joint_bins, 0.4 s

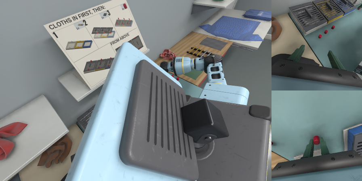R joints 94 79 -90 97 74 -60 -140, 478 -526 21, 24 -8 -97, 30 95 0, 21. L joints 93 77 -76 136 77 -48 9, 425 213 154, 40 -53 -75, -79 -61 1, 79. Torso joints 435. Base. Camera 130 160 821, 44 -48 -76, -80 -59 -9

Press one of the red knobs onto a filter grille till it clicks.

130 129 130 130 129 123 128 26 128 128 128 128 128 128 128 184 128 128 128 128
